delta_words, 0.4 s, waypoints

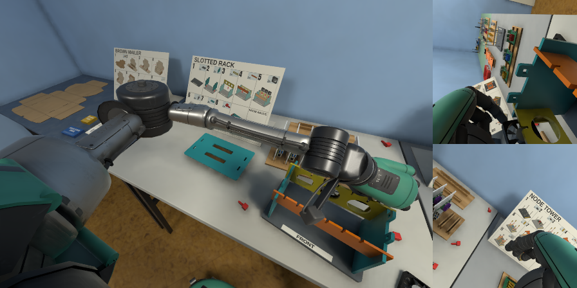R 465 159 32, 0 100 0, 45 0 89, 96, tips 15 -12 123, 21 106 124, 4 106 125, -13 107 122, -28 104 102. L 317 344 191, 46 76 47, -77 8 63, 28, tips 17 -18 125, 15 -78 125, 6 -46 63, -10 -43 56, -22 -42 51. Base. Head 28 37. Camera 1289, -4 69 72, 100 6 0

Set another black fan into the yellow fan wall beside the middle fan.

R right 0 tipaway 0t500500500 L down 3 near 2 close 15t501482497i502517497m500500500r500500500l500500500 B500500500
